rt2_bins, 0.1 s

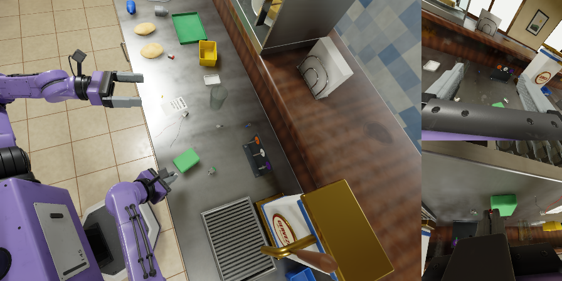R 450 11 71, 65 8 -75, -22 97 -8, 6. L 480 252 255, 89 -44 -7, -41 -87 28, 94. Base. Camera 427 -116 773, 28 23 -93, 84 -52 12

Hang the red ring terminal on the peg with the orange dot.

0 125 126 142 113 125 147 254 128 128 128 128 128 128 0 128 128 128
